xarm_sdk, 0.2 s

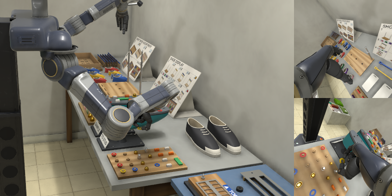R 418 -155 123, -2 3 -100, -53 85 3, 9, tips 17 30 107, 18 62 108, 7 44 67, -10 41 61, -22 40 55. L 540 559 429, -1 0 -100, -34 -94 0, 96, tips 15 12 123, 21 -106 124, 4 -106 125, -13 -107 122, -28 -104 102. Base. Camera -42 -1451 753, 33 88 -33, 94 -33 6
right.set_servo_cartesian([418.2, -154.9, 122.9, 178.1, -0.1, -147.9])
right.set_gripper_position(76)
right.move_thumb(17.4, 29.7, 107.1)
right.move_index(18.0, 62.1, 108.3)
right.move_middle(6.5, 44.3, 67.0)
right.move_ring(-10.0, 40.6, 60.6)
right.move_little(-21.7, 40.5, 54.7)
left.set_servo_cartesian([539.6, 558.7, 428.6, 179.8, 0.3, -20.1])
left.set_gripper_position(850)
left.move_thumb(15.1, 12.0, 123.1)
left.move_index(21.1, -105.7, 124.2)
left.move_middle(4.0, -106.2, 125.3)
left.move_ring(-12.5, -106.9, 121.5)
left.move_little(-28.1, -104.4, 102.2)
base.move(0.0, 0.0, 0.0)

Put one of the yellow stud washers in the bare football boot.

right.set_servo_cartesian([440.9, -122.8, 156.2, 178.1, 0.0, -152.1])
right.set_gripper_position(0)
right.move_thumb(17.4, 32.1, 105.7)
right.move_index(18.7, 58.0, 106.3)
right.move_middle(6.6, 44.3, 66.9)
right.move_ring(-10.1, 40.8, 60.5)
right.move_little(-20.9, 39.7, 55.0)
left.set_servo_cartesian([539.5, 558.5, 428.8, 179.7, 0.2, -20.2])
